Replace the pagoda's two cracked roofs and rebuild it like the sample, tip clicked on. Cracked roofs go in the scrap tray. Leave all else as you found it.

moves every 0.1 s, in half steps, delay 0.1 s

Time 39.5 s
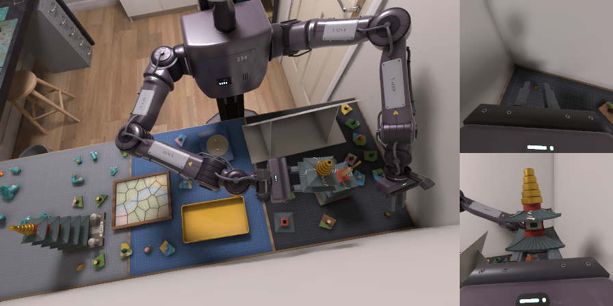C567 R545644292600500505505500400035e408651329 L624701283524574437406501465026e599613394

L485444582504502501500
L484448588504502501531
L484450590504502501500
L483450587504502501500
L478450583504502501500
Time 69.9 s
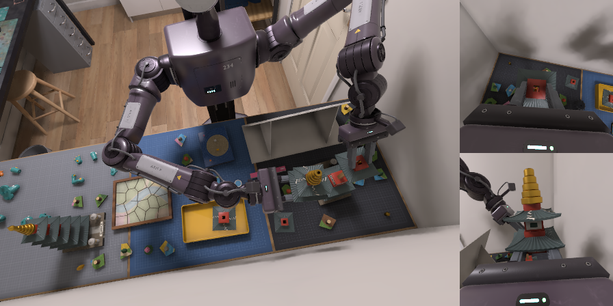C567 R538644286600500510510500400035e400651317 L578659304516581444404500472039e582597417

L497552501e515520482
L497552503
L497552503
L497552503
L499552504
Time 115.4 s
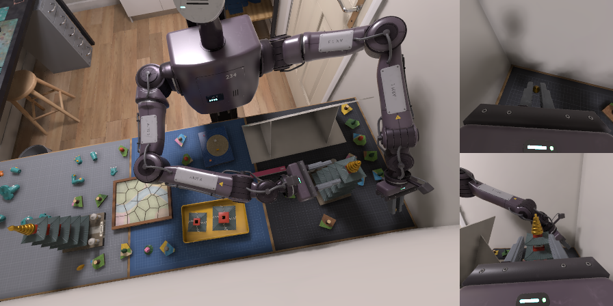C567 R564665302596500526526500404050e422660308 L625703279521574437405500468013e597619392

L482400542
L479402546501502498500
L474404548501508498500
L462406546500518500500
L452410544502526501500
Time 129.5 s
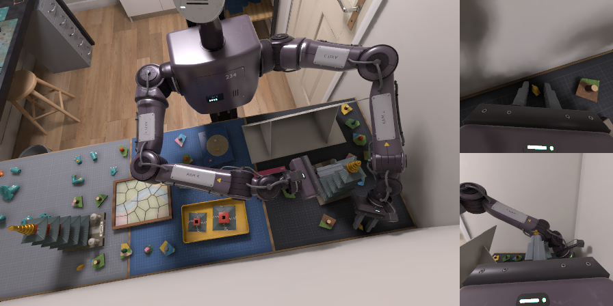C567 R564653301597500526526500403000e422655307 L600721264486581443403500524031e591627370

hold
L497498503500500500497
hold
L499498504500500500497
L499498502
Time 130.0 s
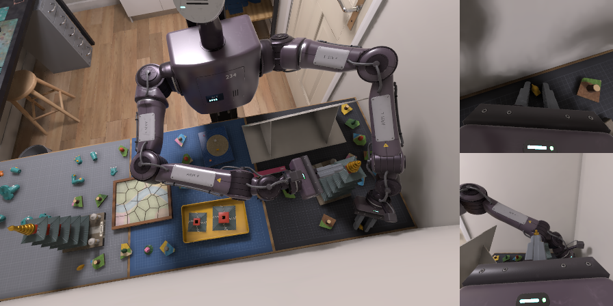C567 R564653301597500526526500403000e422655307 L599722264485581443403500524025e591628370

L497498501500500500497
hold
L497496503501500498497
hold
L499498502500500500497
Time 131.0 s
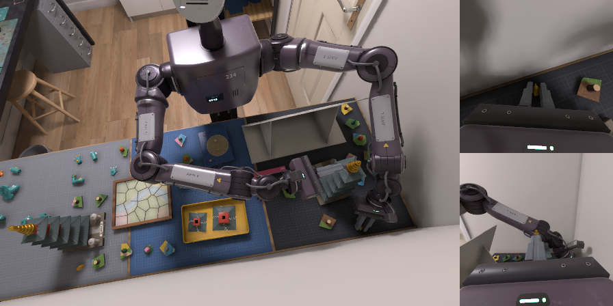C567 R564653301597500526526500403000e422655307 L600722264486581443403500524014e591628370

L513470511503496499500
L518472520509492499500
L528474527514486497500
L536480537518478496500
L533486538520472499500
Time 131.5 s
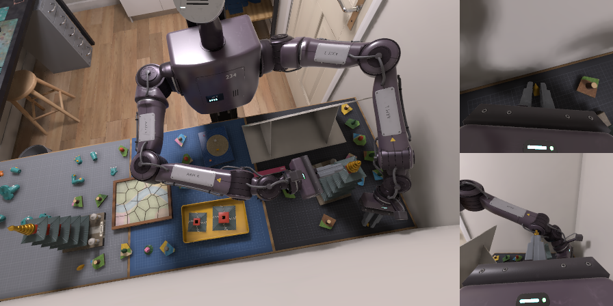C567 R564653301597500526526500403000e422655307 L606716269492586449401500516014e591622373

L527490531516468502500
L516494521511466506500
L506498513505466508500
L502500511504464508500
L502500511504464508500
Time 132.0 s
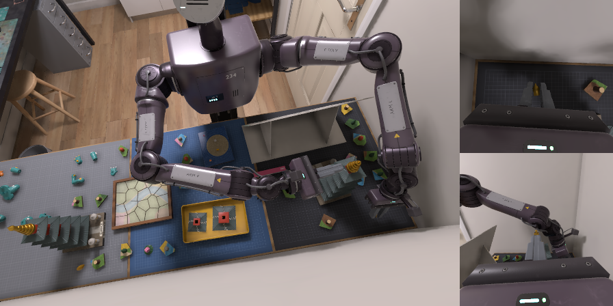C567 R564653301597500526526500403000e422655307 L612715275501591458401494484014e590620373

L502498511504464508500
L504500512505464508500
L502500511505464508500
L502500511504466508500
L502500511504466508500
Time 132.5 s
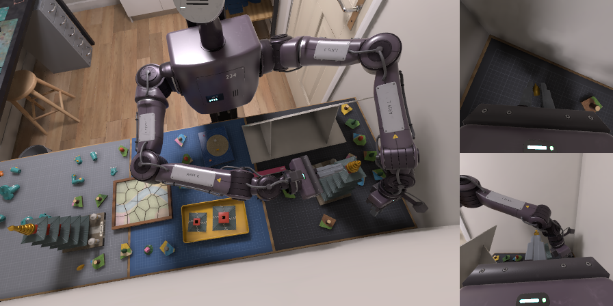C567 R564653301597500526526500403000e422655307 L613715278508593463414488451014e590621373

L502500511504464508500
L502500511504464508500
L501500513504464508500e500514489
L502498511503464510500
L503500514503464510500
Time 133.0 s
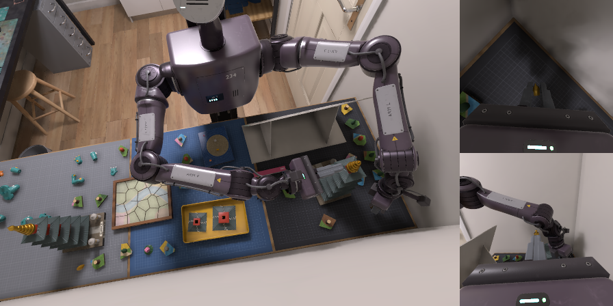C567 R564653301597500526526500403000e422655307 L614716280512595470437484424014e591623372

L502500511504464508500
L500498511504464508500
L500500513504466508500
L501500513504464508500
L501500513504464508500
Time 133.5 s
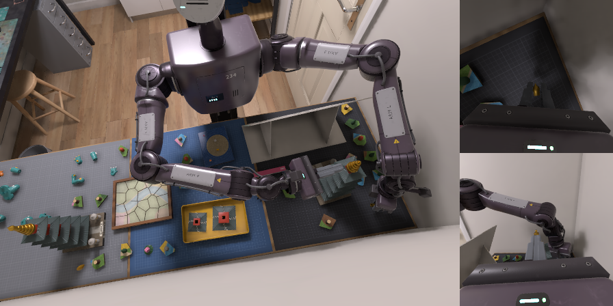C567 R564653301597500526526500403000e422655307 L615716283513596476465482408014e590624370

L501500513504464508500
L502498511503464510500
L500498511503466510500
L500500513504464508500
L500500513504464508500
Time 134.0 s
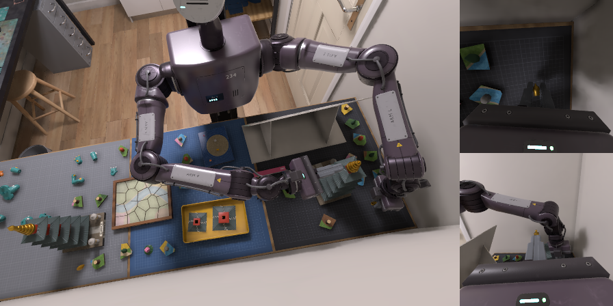C567 R564653301597500526526500403000e422655307 L616717286511598484500484401014e589626367

L500498513504464508500e488504481
L500500513504464508500e484498479
R497498503 L500500513504464508500e485500482
L500498511503464510500e486504480
L500498511503466510500e487504483
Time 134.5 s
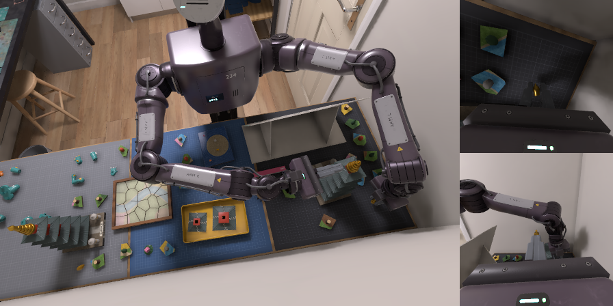C567 R564653302597500526526500403000e422655307 L617718289507599491539489408014e586626364

L500500513504466508500e487504483
L500498513504464508500e487504483
L500498513504464508500e489506483
L498498510504466508500e488504485
L498500510504472508500e488504485
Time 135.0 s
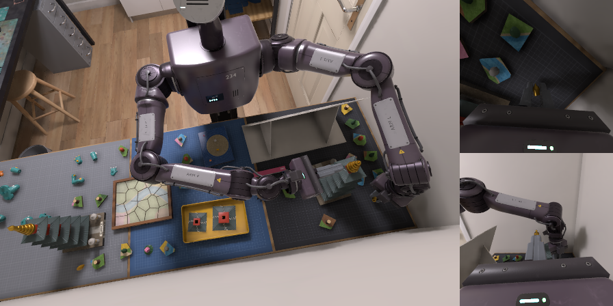C567 R564653302597500526526500403000e422655307 L617718291502600496565496425014e585625362

L499498508502480505500e493508489
L498498506501486503500e495506492
hold
hold
hold
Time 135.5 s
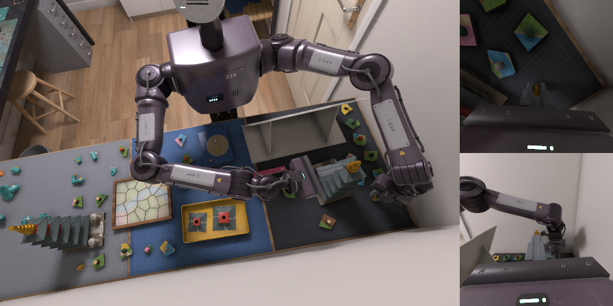C567 R564653302597500526526500403000e422655307 L617718293498600498578500437014e584625361

L497502503500500500493
L497508503500500500493
L499514504500500500493e493502491
L499516504
L497512503
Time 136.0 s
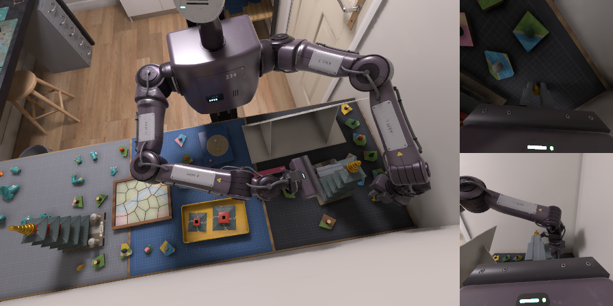C567 R564653302597500526526500403000e422655307 L617721293498600498578500437014e584625361

L497510503
Le493502491
L497500503500500500510
hold
hold
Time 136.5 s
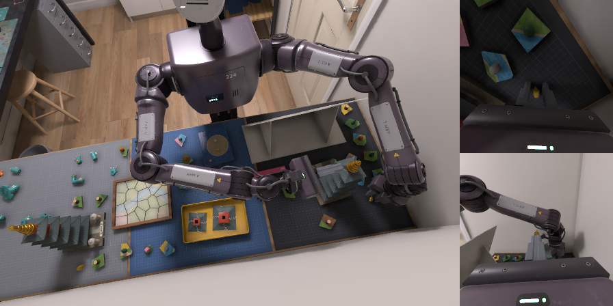C567 R564653302597500526526500403000e422655307 L617723293498600498578501437024e583625360

hold
hold
hold
hold
hold
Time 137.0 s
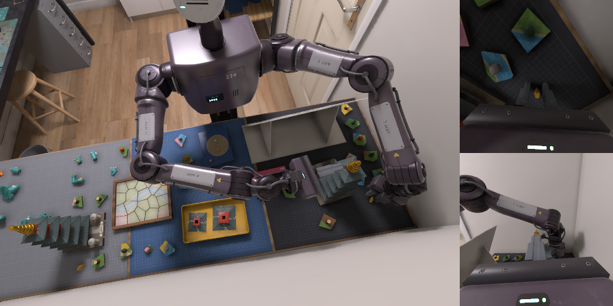C567 R564653302597500526526500403000e422655307 L617723293498600498578501437024e583625360

hold
hold
hold
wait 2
L498498499498498499500
L497498497496494500500
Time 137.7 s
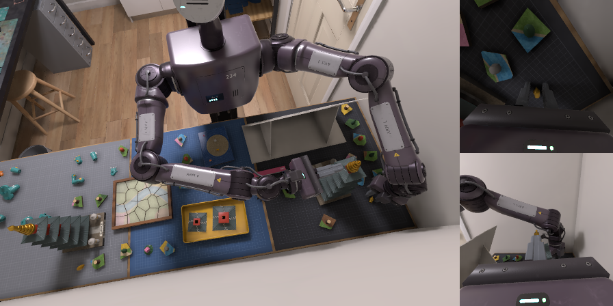C567 R564653302597500526526500403000e422655307 L617723293498600498578500437024e583625360

L493498495494488504500
L490498492492484505500
L490498492492482505500
L490498492492482505500
L492498493494486504500
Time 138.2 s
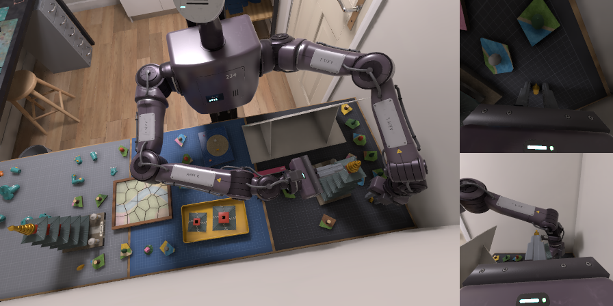C567 R564653302597500526526500403000e422655307 L616723290494599490586500450024e587626364

L495498496496492500500
L496498499
hold
hold
L499498504499500502476
hold
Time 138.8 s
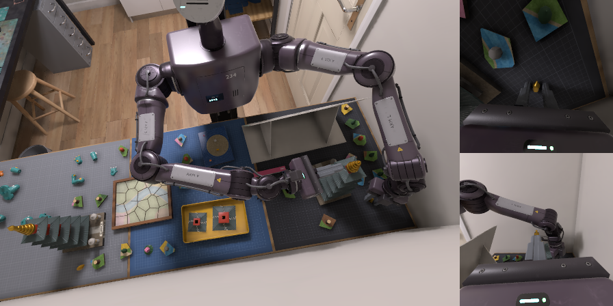C567 R564653302597500526526500403000e422655307 L615723289494599488588499453024e587626365

hold
hold
hold
hold
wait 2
L497486501
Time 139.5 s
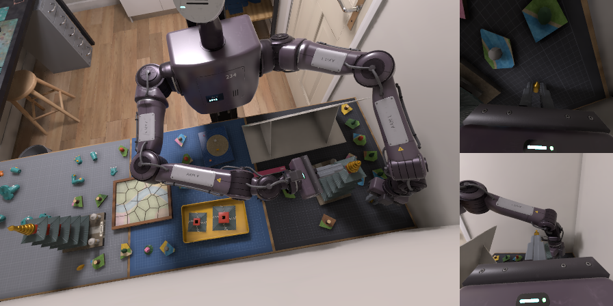C567 R564653302597500526526500403000e422655307 L615724289493599487588500453014e588627365

L497472503501500498500
L497462503501502498500
L498458506501504496500
L499462508502510490500
L500470511501518485500
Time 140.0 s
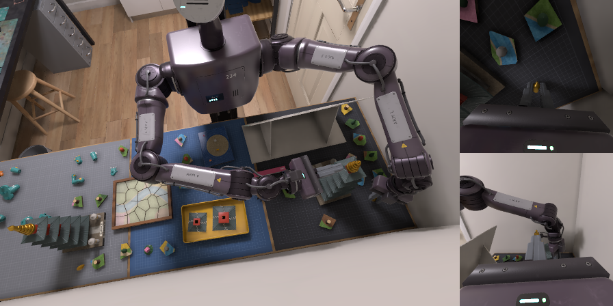C567 R564653302597500526526500403000e422655307 L615717290494599488587499452014e587623366

L500472513502524482500
L501468513503526480500
L501466515504528478500
L500466517505528476500
L501466515502528477500e493476512
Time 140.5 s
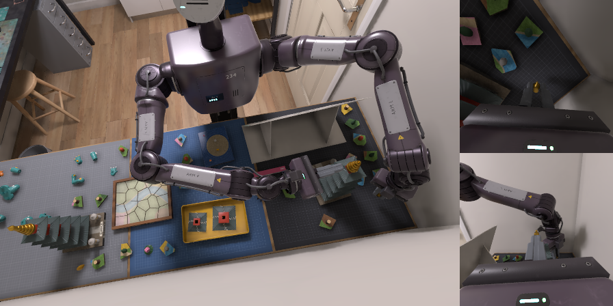C567 R564653302597500526526500403000e422655307 L616708293509599490573486433014e584614369

L501464513502530477500e505488517
L501466513504530478500e508496518
L501466513504528478500e508498518
L499466515504528478500e508496520
L499464515502528477500e509496522
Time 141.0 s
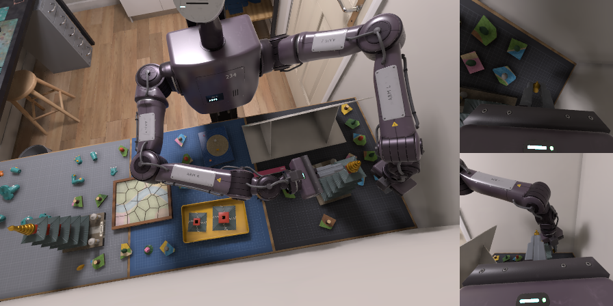C567 R564653302597500526526500403000e422655307 L617700296528595487547475415014e586609376

L501464513502528477500e506492524
L501464513502528477500
L500464513504528478500
L500464513505528476500
L500464511503528475500
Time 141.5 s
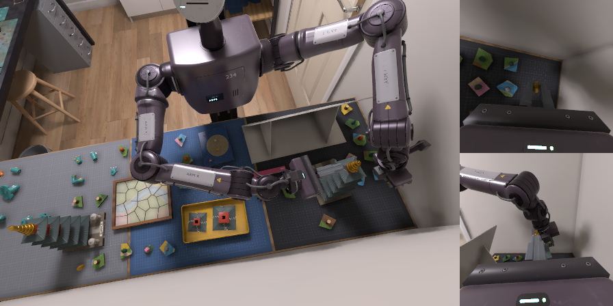C567 R564653302597500526526500403000e422655307 L618690299543588480516471406014e587605384

L498466510502528477500
L498466512504530478500
L500464513504530478500
L498462512502528477500
L498462512502528477500
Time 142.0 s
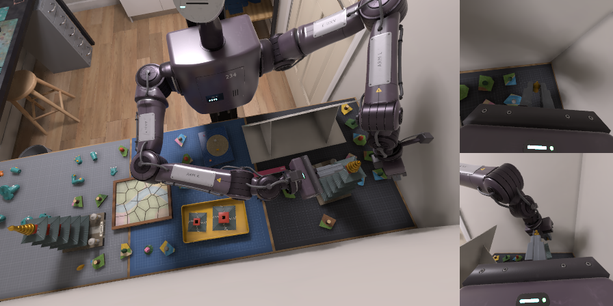C567 R564653302597500526526500403000e422655307 L618680302555577467480474406014e587600396

L498464510502528477500
L498464510502528477500
L496464511504528478500
L496464511504528478500
L497464509502530477500
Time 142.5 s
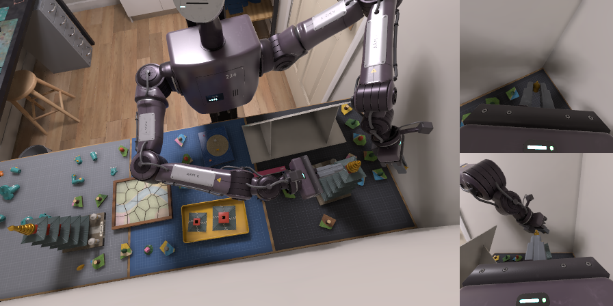C567 R564653302597500526526500403000e422655307 L618671305559567455453484413014e588600406

L496464511501530479500
L492466510501530481500
L486470508498532482500
L479474505497532486500
L471478502495534492500
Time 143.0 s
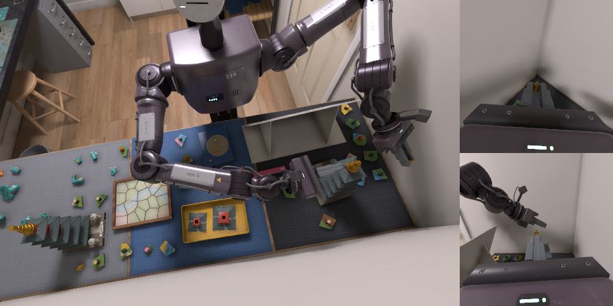C567 R564653302597500526526500403000e422655307 L617662307556556438428496431014e590605422

L465482502491536495500
L463484501490536498500
L461486501490536498500
L461486501490536498500
L461486501491536501500
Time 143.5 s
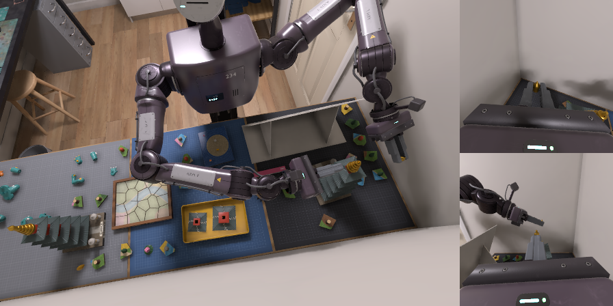C567 R564653302597500526526500403000e422655307 L608658307534548419409496459014e589613438

L461486503491536501500
L461488503491536501500
L461486503490536498500
L463486503490534498500
L462486505491534501500
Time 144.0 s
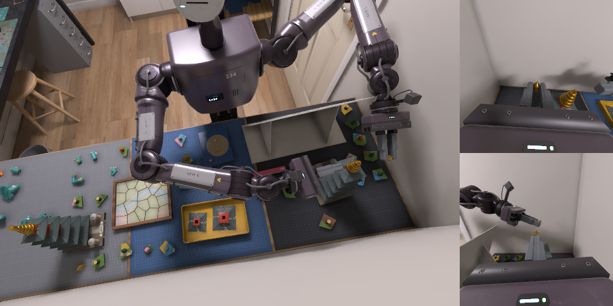C567 R564653302597500526526500403000e422655307 L597655307504540408400494493014e586616446

L459486506491536501500
L459488506490536498500
L459488506490536498500
L461488507491536501500
L464488506491534501500
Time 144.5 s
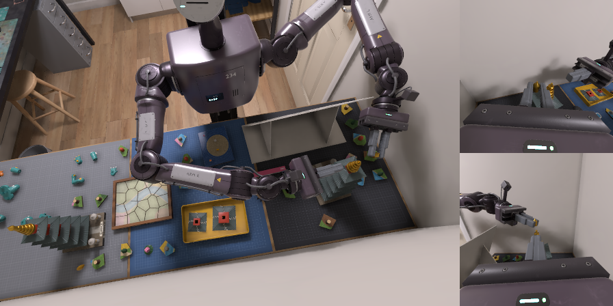C567 R564653302597500526526500403000e422655307 L587652308473532409404495527014e587619446

L468488505492528499500
L475492506494520500500
L485494505497512501500
L490496503500506500500
hold
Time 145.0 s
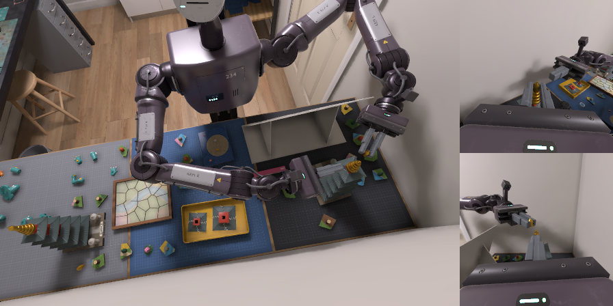C567 R564653302597500526526500403000e422655307 L580650309451526417413497550014e590622444

hold
hold
L494498498
L492498493
L488500487
L487500484
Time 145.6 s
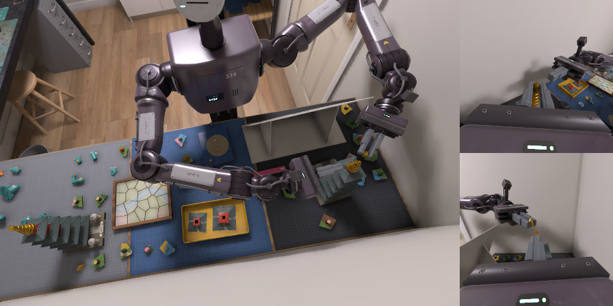C567 R564653302597500526526500403000e422655307 L579650308451527417413497550014e591623442

L487500484
L492500488500500500500
L493498495
L496498500
L497500503
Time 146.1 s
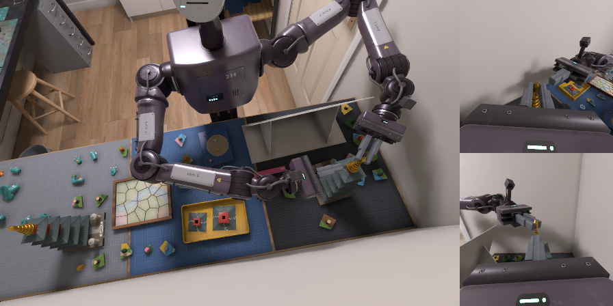C567 R564653301597500526526500403000e422655307 L577650304451527417413497550014e593624440

L497502503
L497502503
L497504501
L497504501
L499504502
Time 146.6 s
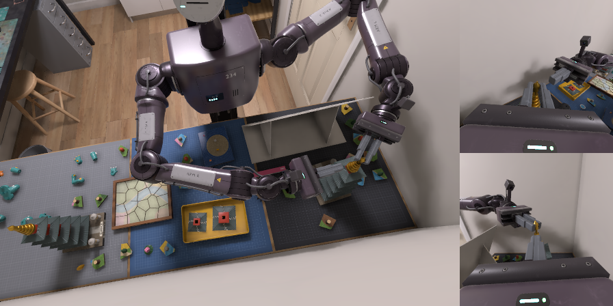C567 R564653302597500526526500403000e422655307 L577651304451527417413497550014e593624440

L497502503
L497502503
hold
L497502501
hold
L497502501502500501500
hold
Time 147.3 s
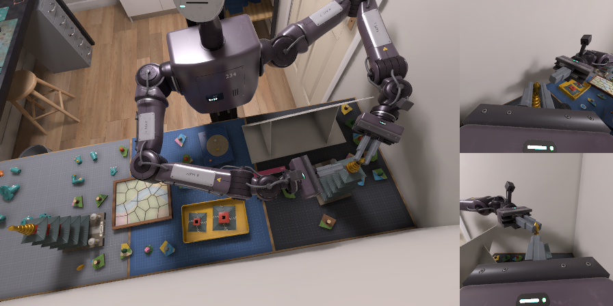C567 R564653302597500526526500403000e422655307 L577652304451526417413497550014e593625439

hold
hold
L499502502
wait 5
L499502502
hold
hold
hold
L501502503
hold
hold
hold
R506490502
